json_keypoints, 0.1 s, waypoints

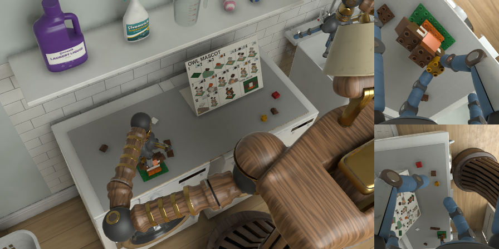R 473 -477 439, 0 0 -100, -62 79 0, 44, tips 0 -32 179, 143 0 160, 0 32 179, -145 0 158. L 520 411 133, -1 0 -100, -100 4 1, 24, tips 0 21 178, 124 0 174, 0 -22 178, -116 0 177. Base. Camera -266 742 1674, 46 -32 -83, -50 -86 5
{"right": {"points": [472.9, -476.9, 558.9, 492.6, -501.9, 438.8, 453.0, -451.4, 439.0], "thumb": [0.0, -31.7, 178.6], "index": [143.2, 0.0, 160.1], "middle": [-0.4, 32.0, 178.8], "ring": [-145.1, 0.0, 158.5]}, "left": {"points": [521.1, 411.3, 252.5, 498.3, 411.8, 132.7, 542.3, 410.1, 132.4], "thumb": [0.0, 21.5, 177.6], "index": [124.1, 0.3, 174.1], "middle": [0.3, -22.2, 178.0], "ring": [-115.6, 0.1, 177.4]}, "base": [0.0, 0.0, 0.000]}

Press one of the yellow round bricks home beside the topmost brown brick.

{"right": {"points": [473.6, -476.0, 558.9, 493.4, -501.3, 439.0, 453.9, -450.9, 438.9], "thumb": [0.0, -31.8, 178.6], "index": [146.6, 0.0, 156.7], "middle": [-0.4, 32.2, 178.8], "ring": [-146.8, 0.0, 157.6]}, "left": {"points": [520.0, 410.3, 245.2, 504.8, 411.1, 125.2, 534.9, 409.9, 125.1], "thumb": [0.0, -0.5, 164.4], "index": [129.6, 0.3, 170.4], "middle": [0.3, 10.6, 156.3], "ring": [-116.3, 0.1, 176.8]}, "base": [0.0, -0.1, 0.000]}
